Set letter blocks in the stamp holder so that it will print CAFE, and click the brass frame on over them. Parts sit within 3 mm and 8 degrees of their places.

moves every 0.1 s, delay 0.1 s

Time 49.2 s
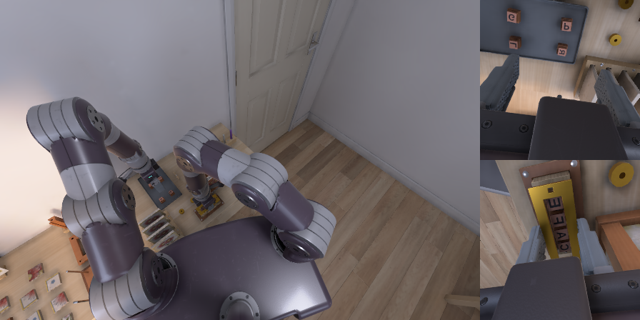C558 R459716325502600502435500576041e473591315 L407686341500600500565500424094e418567312

hold
R501501499
R502503499500500501500
R502504499
R502503499
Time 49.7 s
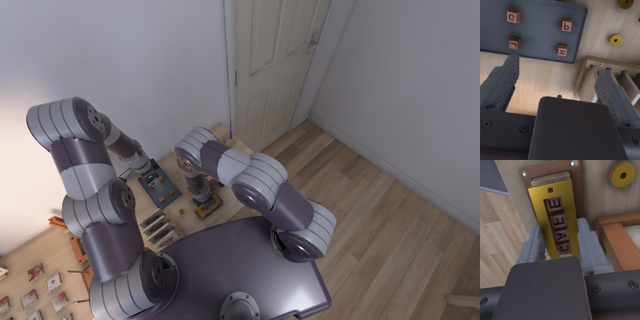C558 R460717325502600502435500576041e473592315 L407686341500600500565500424094e418567312

R501503500
R501504499
R501503499
R501502499
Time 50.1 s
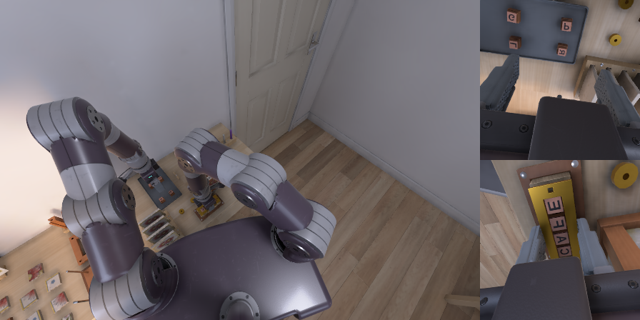C558 R460719325502600502435500576041e473593316 L407686341500600500565500424094e418567312

R501502500
hold
hold
hold
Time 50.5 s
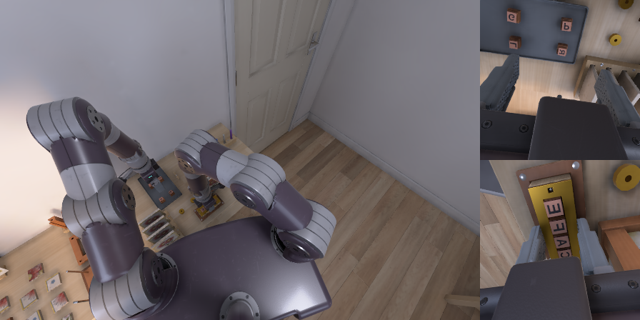C558 R460720325501600502435500576041e473594316 L407686341500600500565500424094e419567312

R501502499
R501505499
R502507500
R502509500
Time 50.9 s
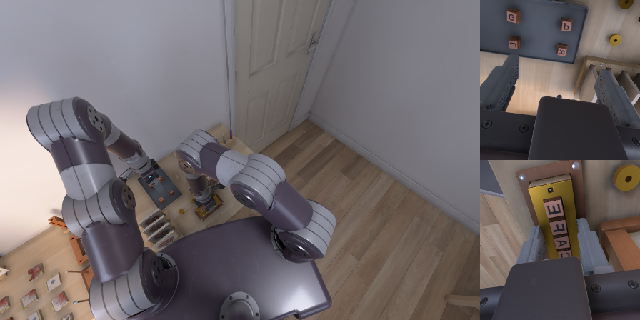C558 R459720325501600502435499576041e472595316 L407686342500600500565500424094e418567312

R502510500
hold
hold
hold
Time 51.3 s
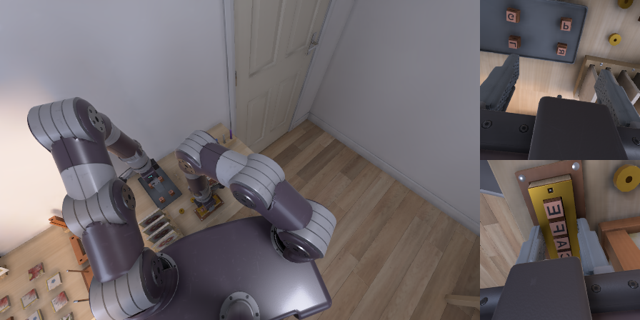C558 R459721326501600502435499576041e472595317 L406686342500600500565500424094e418567313

R502506499
R502502499
R502499499
R502496499
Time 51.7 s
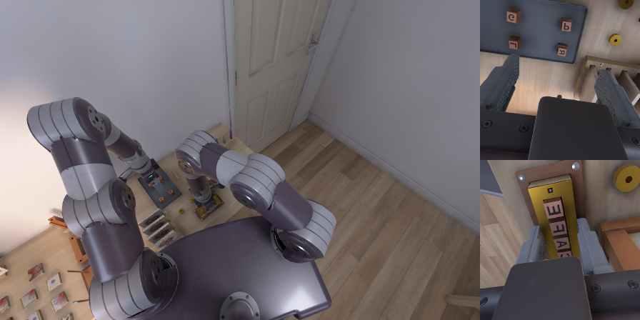C558 R459721325501600502435500576041e472595316 L407686342500600500565500424094e418567312

R502495499
R502495499
hold
hold
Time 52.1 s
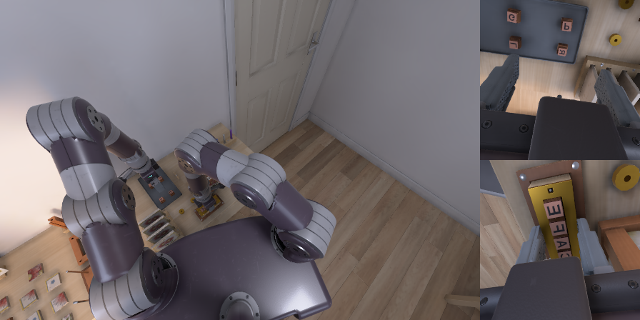C558 R460720325501600502435499576041e473594316 L407686341500600500565500424094e419566312

hold
R502500500
R502502500
hold
R502502500500500500513
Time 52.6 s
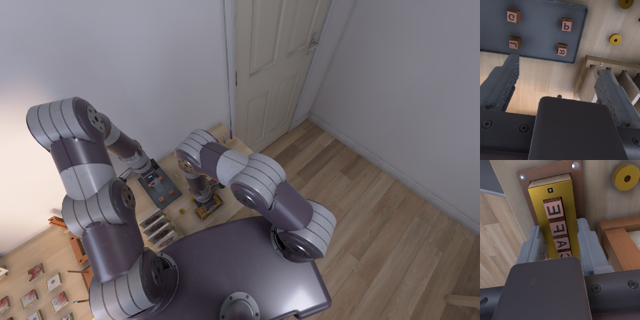C558 R460720325501600502435500576041e473594316 L407686341500600500565500424094e419567312

hold
hold
hold
R501497499
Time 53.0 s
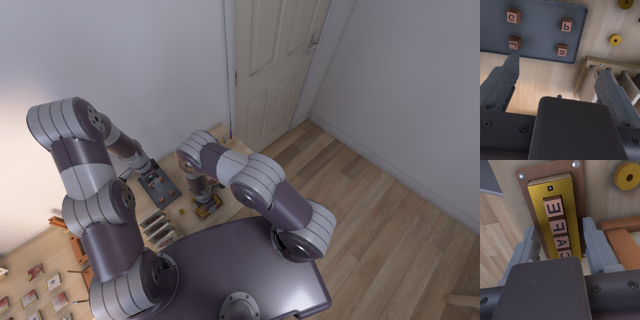C558 R460721325501600502435500576054e473595316 L407686341500600500565500424094e418567312

R501489498
R504478497
R513465493
R523455488499500500500
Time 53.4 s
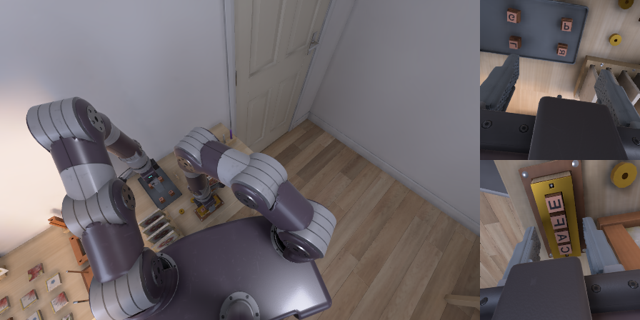C558 R460716325501600502435500576054e474590315 L407686341500600500565500424094e419567312

R529454486
R529458486499500500540
R523470488499500500500
R516480492499500500500
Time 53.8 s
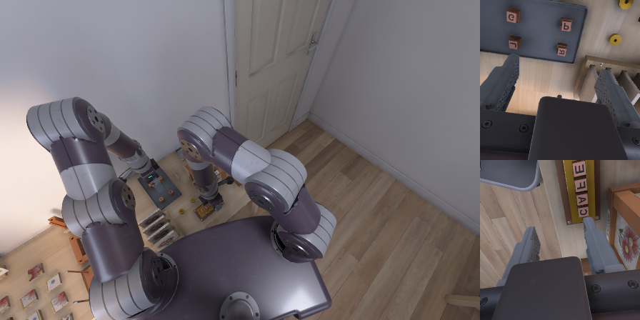C558 R470698320501600501435500576069e481572312 L407686341500600500565500424094e418567312

R508490496
hold
hold
R501499499
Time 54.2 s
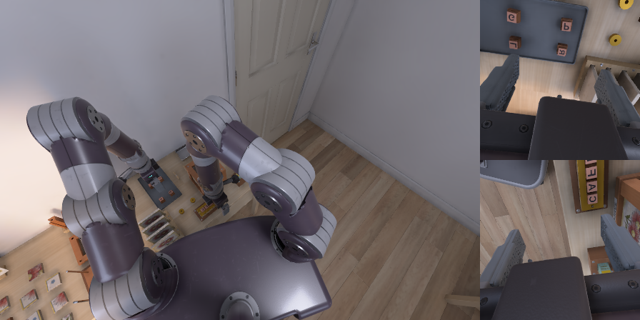C558 R474693318500600500435500576094e484566311 L407686342500600500565500424094e418567312

hold
hold
hold
R501500499
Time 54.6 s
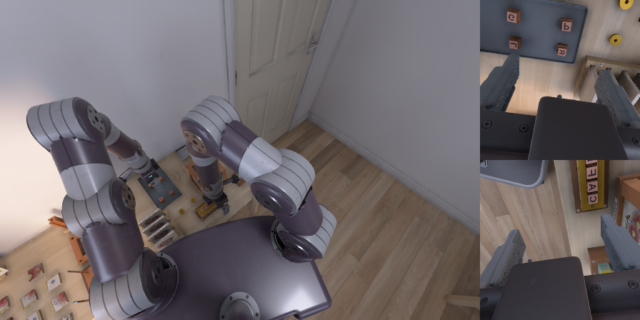C558 R474693318501600500435500576094e484566311 L407686341500600500565500424094e418567312

hold
hold
hold
hold
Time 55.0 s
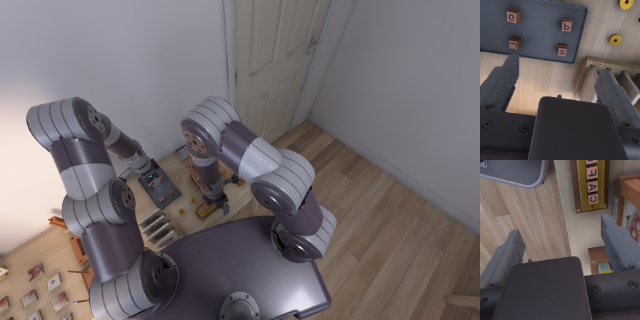C558 R474693318501600500435500576094e484566311 L407686341500600500565500424094e418567312

done
